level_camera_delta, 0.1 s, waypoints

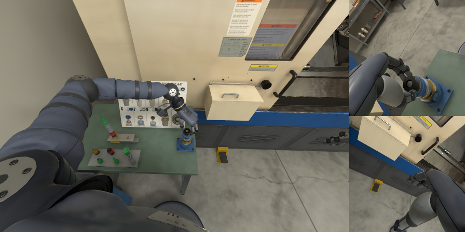R 472 355 135, 0 100 0, 21 0 98, 96, tips 15 -12 123, 21 106 124, 4 106 125, -13 107 122, -28 104 102. L 65 541 360, 1 100 1, -85 1 53, 27, tips 16 -26 124, 23 -69 125, 6 -68 125, -10 -40 66, -21 -39 59. Base. Head 22 50. Camera 699, 0 77 64, 100 0 0

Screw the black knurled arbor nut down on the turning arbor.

R500499500501499500500t500500500r500500500l500500500 L500500500500530500484t502470488i499515496m500515494r500500496l501499496 B500500500 E502499
